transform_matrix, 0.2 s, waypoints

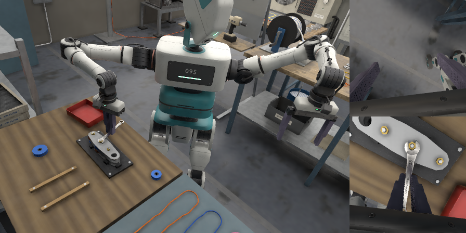R 315 -316 69, 0 0 -100, -33 -94 -1, 13. L 398 429 242, 0 0 -100, 0 -100 0, 128. Base. Camera 1155 -7 845, -79 -3 -61, -11 99 9
right matrix: 0.943 -0.333 0.005 0.315 -0.333 -0.943 0.004 -0.316 0.003 -0.006 -1.000 0.069; gripper: 0.013
left matrix: 1.000 0.001 0.001 0.398 0.001 -1.000 0.000 0.429 0.001 0.000 -1.000 0.242; gripper: 0.128
base: 0.000 0.000 0.000

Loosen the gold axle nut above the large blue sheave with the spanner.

right matrix: 0.968 -0.250 -0.004 0.313 -0.250 -0.968 0.002 -0.322 -0.004 -0.001 -1.000 0.069; gripper: 0.000
base: 0.000 0.000 0.001
